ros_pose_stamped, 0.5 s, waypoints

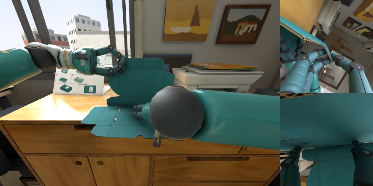R 508 -53 19, 83 -2 -56, 6 100 6, 126, tips 0 -75 145, 12 74 147, -12 74 147. L 547 59 191, 20 -97 -12, 43 -2 90, 0, tips 0 19 144, 12 -5 145, -12 8 140. Base. Head 0 23. Camera 197 0 230, 92 0 -39, 0 -100 0
right_pose: {position: {x: 0.5082, y: -0.0532, z: 0.0191}, orientation: {x: 0.039, y: 0.883, z: 0.011, w: 0.467}}
right_gripper: {position: 0.1261}
right_thumb: {thumb_x: 0.0000, thumb_y: -0.0753, thumb_z: 0.1454}
right_index: {index_x: 0.0115, index_y: 0.0745, index_z: 0.1469}
right_middle: {middle_x: -0.0115, middle_y: 0.0744, middle_z: 0.1469}
left_pose: {position: {x: 0.5470, y: 0.0591, z: 0.1913}, orientation: {x: 0.711, y: 0.231, z: -0.074, w: 0.660}}
left_gripper: {position: 0.0000}
left_thumb: {thumb_x: 0.0000, thumb_y: 0.0188, thumb_z: 0.1437}
left_index: {index_x: 0.0115, index_y: -0.0050, index_z: 0.1450}
left_middle: {middle_x: -0.0115, middle_y: 0.0083, middle_z: 0.1401}
base: {forward: 0.0000, left: 0.0000, turn_left: 0.000}
head: {pan: 0.000, tilt: 0.401}

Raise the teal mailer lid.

right_pose: {position: {x: 0.5083, y: -0.0537, z: 0.0028}, orientation: {x: 0.033, y: 0.891, z: -0.002, w: 0.454}}
right_gripper: {position: 0.1179}
right_thumb: {thumb_x: 0.0000, thumb_y: -0.0662, thumb_z: 0.1481}
right_index: {index_x: 0.0115, index_y: 0.0621, index_z: 0.1503}
right_middle: {middle_x: -0.0115, middle_y: 0.0743, middle_z: 0.1469}
left_pose: {position: {x: 0.5485, y: 0.0589, z: 0.1632}, orientation: {x: 0.676, y: -0.044, z: 0.197, w: 0.709}}
left_thumb: {thumb_x: 0.0000, thumb_y: -0.0057, thumb_z: 0.1312}
left_index: {index_x: 0.0115, index_y: 0.0176, index_z: 0.1324}
left_middle: {middle_x: -0.0115, middle_y: 0.0184, middle_z: 0.1335}
head: {pan: -0.002, tilt: 0.398}
